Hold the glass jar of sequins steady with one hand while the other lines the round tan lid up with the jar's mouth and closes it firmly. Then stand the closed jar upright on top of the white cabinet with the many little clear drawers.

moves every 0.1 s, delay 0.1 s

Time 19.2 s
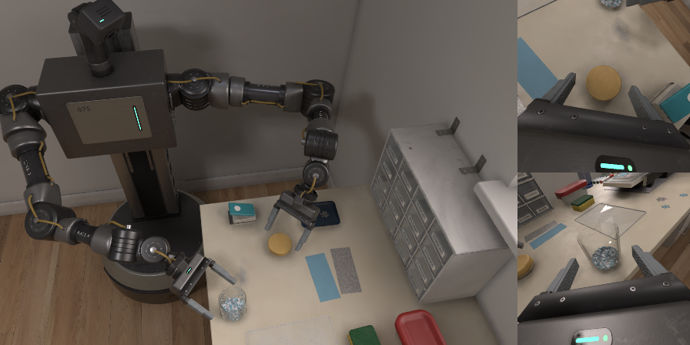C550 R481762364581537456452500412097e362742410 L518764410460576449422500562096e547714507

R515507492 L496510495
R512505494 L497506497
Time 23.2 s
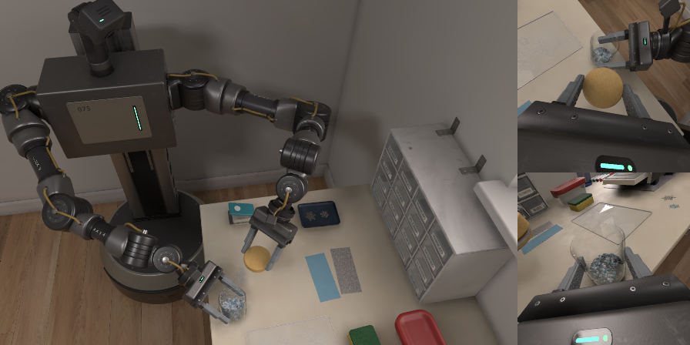C550 R488765360581538456452500412070e373738415 L499744381460576450422500563068e539708474

L472502460
L477504467
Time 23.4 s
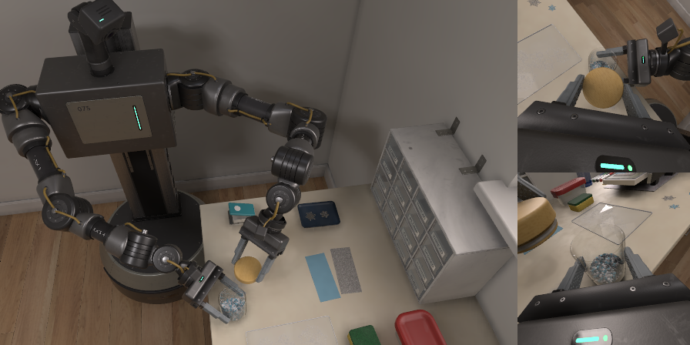C550 R488765360581538456452500412070e373738415 L493743373459576450422500563068e534706465

L482504474
L488503483
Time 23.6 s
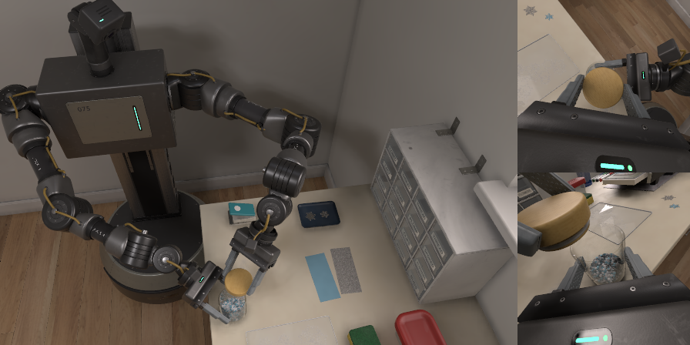C550 R488765360581538456452500412070e373738415 L488744365460576450422500563068e529706458

L493502491
L497501497
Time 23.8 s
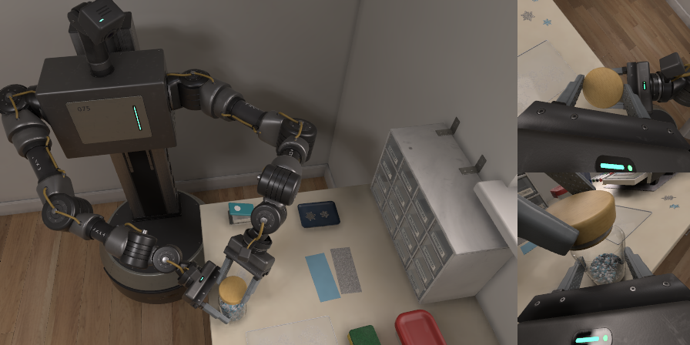C550 R488765360581538456452500412070e373738415 L485745361460576449422500562068e527706454

hold
hold
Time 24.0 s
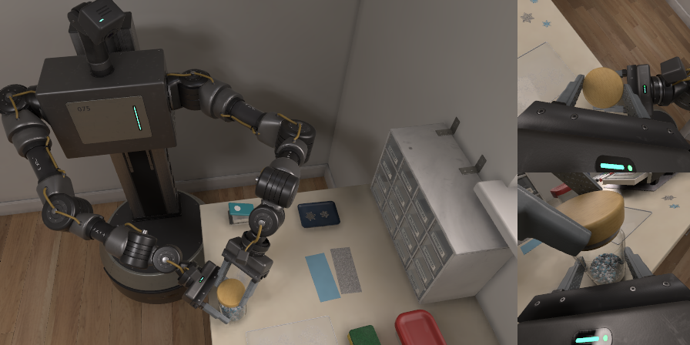C550 R488765360581538456452500412070e373738415 L484745360460576449422500562068e526706453

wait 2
L500500500
hold
L500502500
L500504500
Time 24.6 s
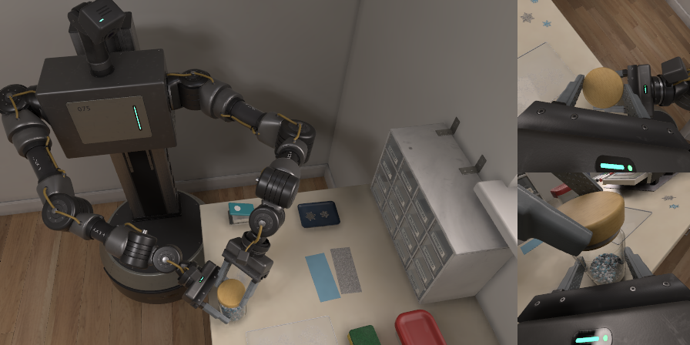C550 R488765360581538456452500412070e373738415 L485745360460576449422500562068e526706453

L500506500
L500508500
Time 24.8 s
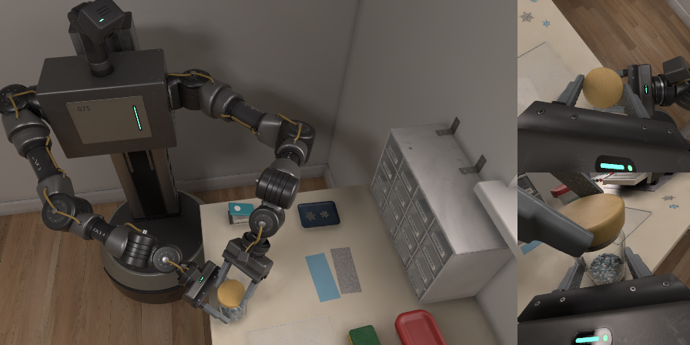C550 R488765360581538456452500412070e373738415 L485746360460576449422500562068e526707453

L500508500
L500507500
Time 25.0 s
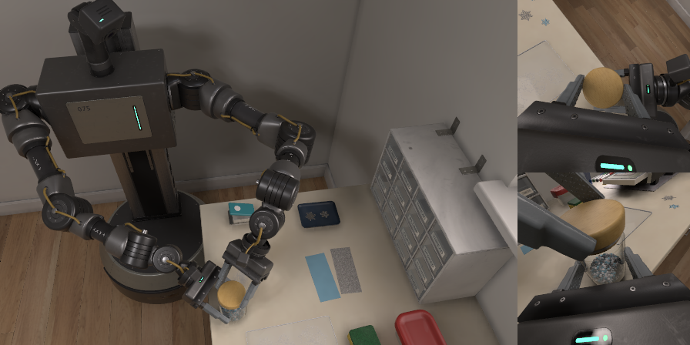C550 R488765360581538456452500412070e373738415 L485748360460576449422500562068e526708453

L500505500
L500504501
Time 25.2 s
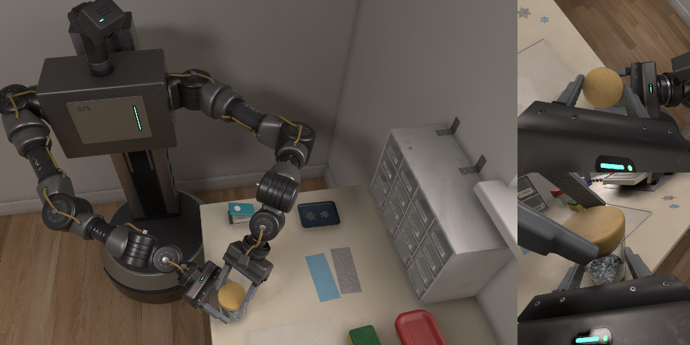C550 R488765360581538456452500412070e373738415 L485749360460576449422500562068e526708453

hold
hold
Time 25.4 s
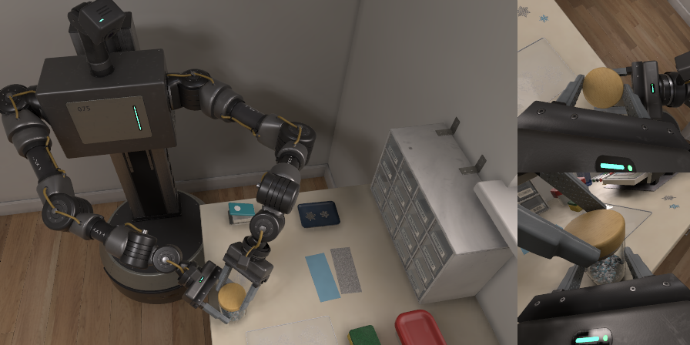C550 R488765360581538456452500412070e373738415 L485750360460576449422500562068e526709454

L499499500
hold
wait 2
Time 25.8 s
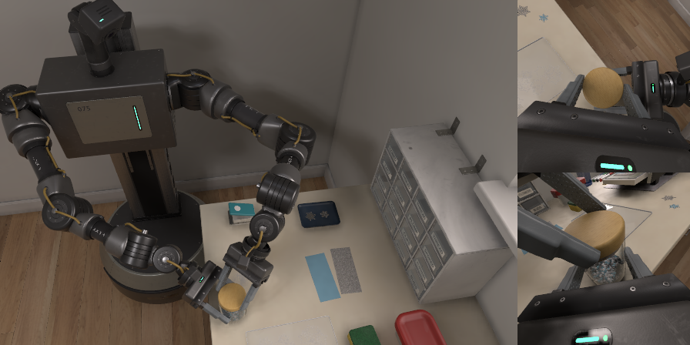C550 R488765360581538456452500412070e373738415 L485750360460576449422500562068e526709454

L500500501500500500512
hold
hold
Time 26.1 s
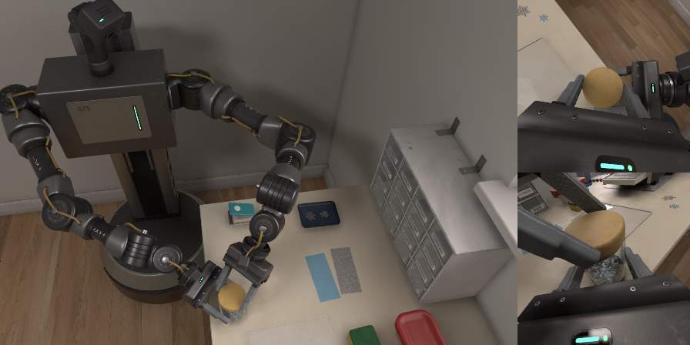C550 R488765360581538456452500412070e373738415 L485750360460576449422500562068e526709454

L499499500
L499498500
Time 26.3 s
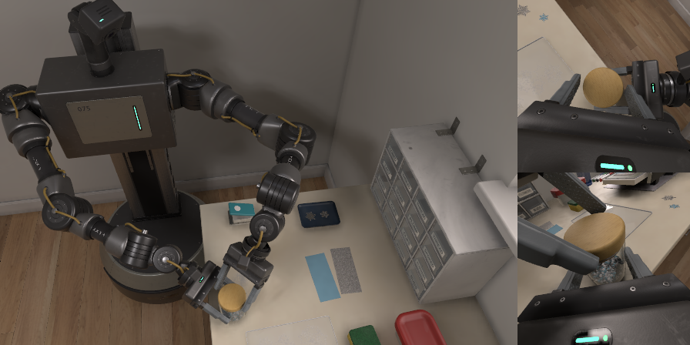C550 R488765360581538456452500412070e373738415 L485750360460576449422500562080e527709454

L499494500
L499490500
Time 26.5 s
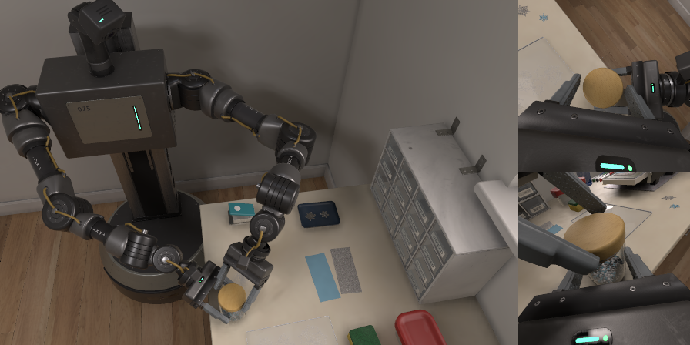C550 R488765360581538456452500412070e373738415 L485750360460576449422500562080e526709454

L499487499
L499488499
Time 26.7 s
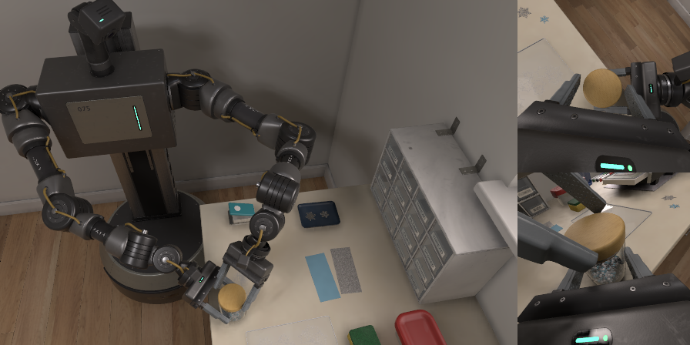C550 R488765360581538456452500412070e373738415 L485749360460576449422500562080e526708453

L500492500
hold
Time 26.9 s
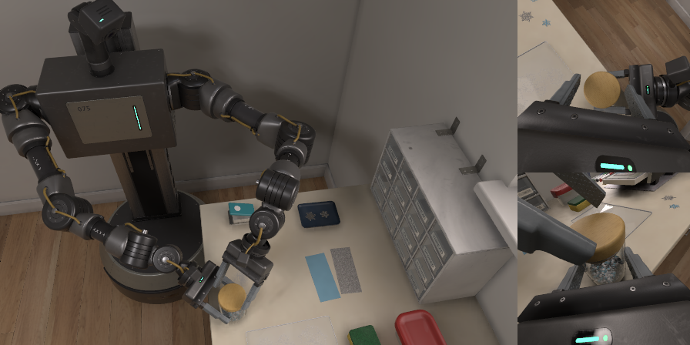C550 R488765360581538456452500412070e373738415 L485746360460576449422500562080e526707453

L500499500
L499499500500500500466
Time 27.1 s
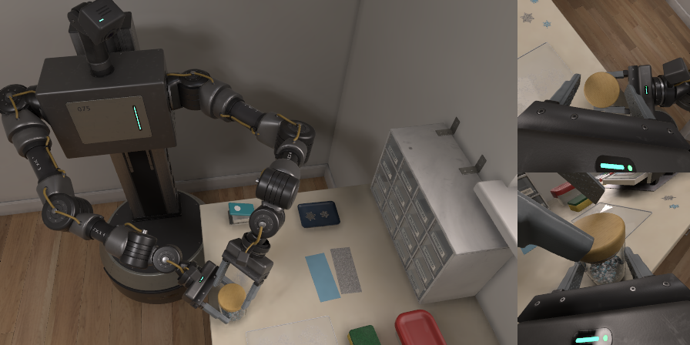C550 R488765360581538456452500412070e373738415 L485745360460576449422500562080e526706453

hold
hold
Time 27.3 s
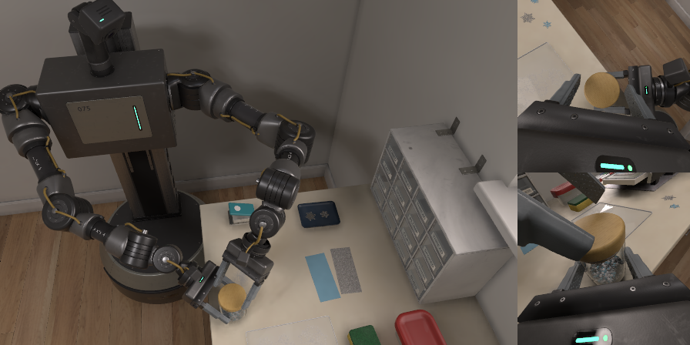C550 R488765360581538456452500412070e373738415 L485745360460576449422500562080e526706453

hold
hold
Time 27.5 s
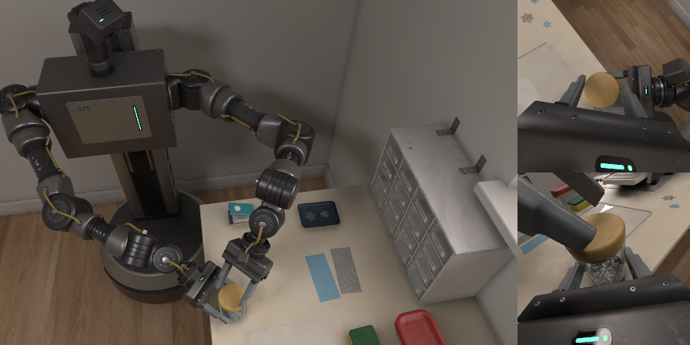C550 R488765360581538456452500412070e373738415 L485745360460576449422500562056e526706453

hold
L500500500
L500503500
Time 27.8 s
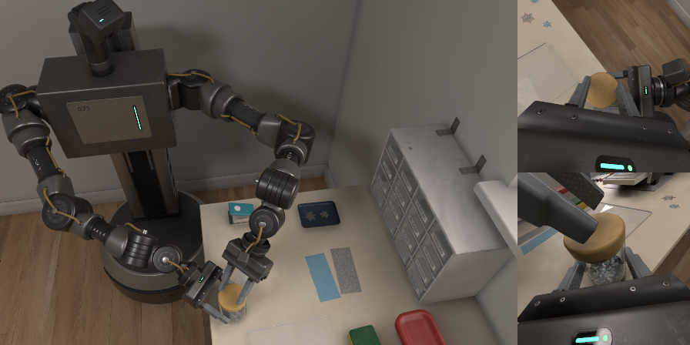C550 R488765360581538456452500412070e373738415 L485745360460576449422500562046e526706453

L500506501
L500510501
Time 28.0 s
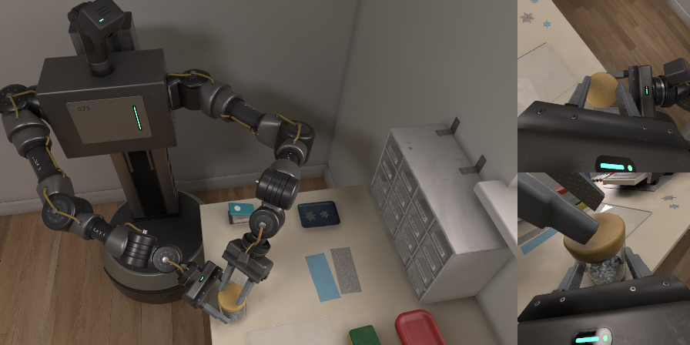C550 R488765360581538456452500412070e373738415 L485746360460576449422500562046e526706453

L500512501
L500513500
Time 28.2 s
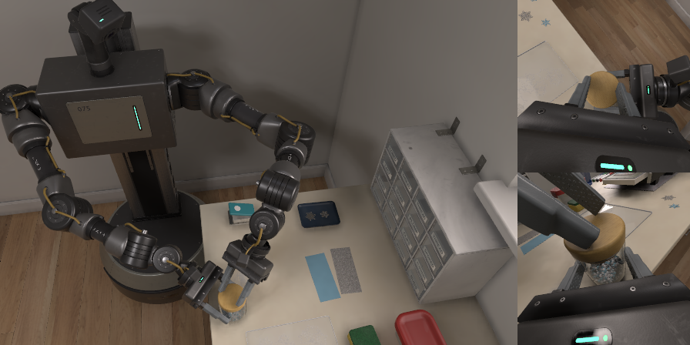C550 R488765360581538456452500412070e373738415 L485747360459576449422500563046e526707453

L500515500
hold
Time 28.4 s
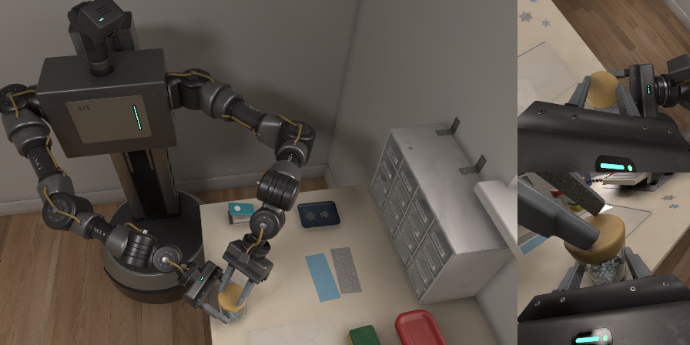C550 R488765360581538455452500412070e373738415 L485747360459575448422501563046e526708454

hold
L500510500
L500504500
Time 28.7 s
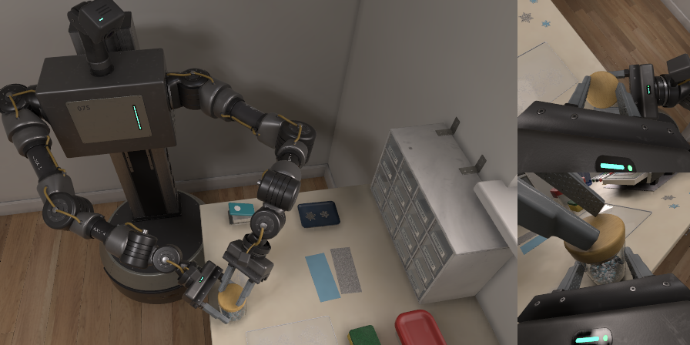C550 R488765360581538455452500412070e373738415 L485747360459575448422500563046e527709454

L500498500
L500493500
